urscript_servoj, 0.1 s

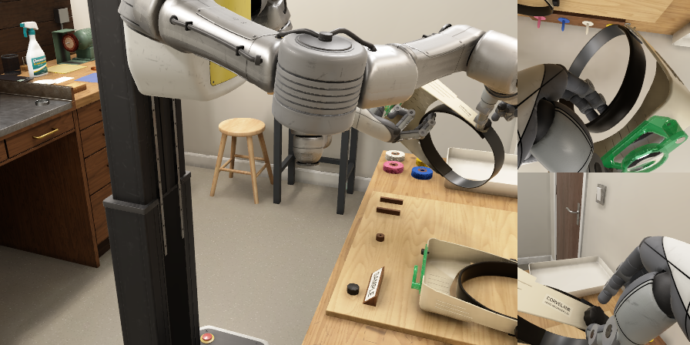R joints 68 47 -65 102 94 -35 18, 646 23 1162, -24 46 -85, 64 74 22, 15, tips 15 29 134, 17 73 136, 7 47 80, -11 43 71. L joints 21 18 -69 114 -66 -97 -61, 503 110 1151, 65 61 46, -73 34 59, 66, tips 12 -9 134, 26 -90 135, 7 -92 136, -11 -47 60. Torso joints 881. Base. Camera 571 -1009 1466, -33 85 -40, 93 36 0
servoj([1.1940, 0.8190, -1.1344, 1.7879, 1.6449, -0.6175, 0.3156]) # right
rq_move(219) # right
set_thumb([0.015, 0.029, 0.134]) # right
set_index([0.017, 0.073, 0.136]) # right
set_middle([0.007, 0.047, 0.080]) # right
set_ring([-0.011, 0.043, 0.071]) # right
servoj([0.3720, 0.3143, -1.2042, 1.9980, -1.1477, -1.6859, -1.0661]) # left
rq_move(92) # left
set_thumb([0.012, -0.009, 0.134]) # left
set_index([0.026, -0.090, 0.135]) # left
set_middle([0.007, -0.092, 0.136]) # left
set_ring([-0.011, -0.047, 0.060]) # left
set_torso([0.881])
set_base([0.000, 0.000, 0.0000])

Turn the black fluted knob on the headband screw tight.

rq_move(226) # right
set_thumb([0.015, 0.030, 0.134]) # right
set_index([0.016, 0.069, 0.136]) # right
set_middle([0.007, 0.048, 0.080]) # right
set_ring([-0.011, 0.044, 0.070]) # right
servoj([0.3724, 0.3148, -1.2047, 1.9982, -1.1488, -1.6847, -1.0651]) # left
rq_move(128) # left
set_thumb([0.020, -0.057, 0.123]) # left
set_index([0.023, -0.064, 0.130]) # left
set_middle([0.006, -0.069, 0.130]) # left
set_base([0.000, 0.000, 0.0002])
